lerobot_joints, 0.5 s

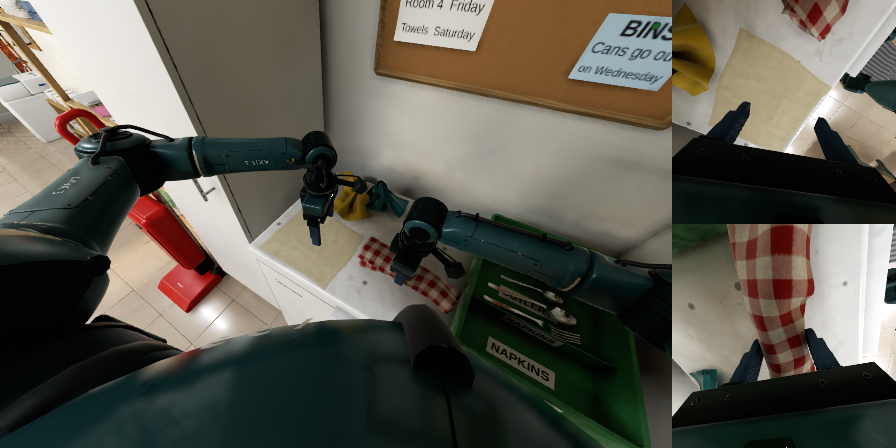R joints 66 22 -88 99 59 -87 4, 430 -47 80, 13 -4 -99, -95 28 -13, 58. L joints 76 42 -89 100 -101 84 -30, 458 174 133, -1 -1 -100, -100 -2 1, 90. Torso joints 506. Base. Camera 104 24 581, 62 20 -75, 31 -95 0
{"right_j1.pos": 65.9, "right_j2.pos": 22.0, "right_j3.pos": -87.8, "right_j4.pos": 99.0, "right_j5.pos": 59.1, "right_j6.pos": -87.4, "right_j7.pos": 4.0, "right_grip.pos": 52, "left_j1.pos": 76.5, "left_j2.pos": 41.5, "left_j3.pos": -88.5, "left_j4.pos": 99.9, "left_j5.pos": -100.8, "left_j6.pos": 84.3, "left_j7.pos": -29.9, "left_grip.pos": 82, "t1.pos": 506.5, "forward.pos": 0.0, "left.pos": 0.0, "turn_left.pos": 0.0}

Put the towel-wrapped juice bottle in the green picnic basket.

{"right_j1.pos": 71.0, "right_j2.pos": 24.8, "right_j3.pos": -85.0, "right_j4.pos": 101.9, "right_j5.pos": 64.1, "right_j6.pos": -91.1, "right_j7.pos": 2.5, "right_grip.pos": 43, "left_j1.pos": 76.4, "left_j2.pos": 41.5, "left_j3.pos": -88.6, "left_j4.pos": 100.0, "left_j5.pos": -100.8, "left_j6.pos": 84.3, "left_j7.pos": -29.8, "left_grip.pos": 82, "t1.pos": 506.9, "forward.pos": 0.0, "left.pos": 0.0, "turn_left.pos": 0.0}
